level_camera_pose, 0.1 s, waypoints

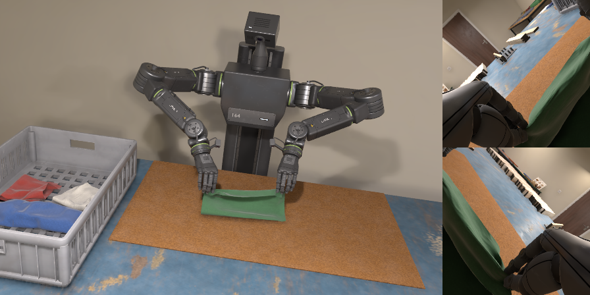R 39 730 1266, 9 98 -20, 39 -22 -90, 0, tips 12 33 105, 19 43 106, 2 40 106, -11 38 102, -23 39 92. L 266 715 1283, -6 98 -21, 28 22 93, 0, tips 11 -33 104, 17 -43 106, 3 -43 106, -11 -38 103, -23 -40 92. Base. Camera 807, 4 41 91, 99 -10 0
R510682566509598480539478410000t500500500i500500500m500500500r500500500l500500500 L566679571494598479528522593000t500500500i500500500m500500500r500500500l500500500 B500500500

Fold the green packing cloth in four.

R510687573510597477540475412000t502522490i497485493m502494496r500501500l500501500 L566686579493596474525527593000t505478490i499514494m501508496r500499500
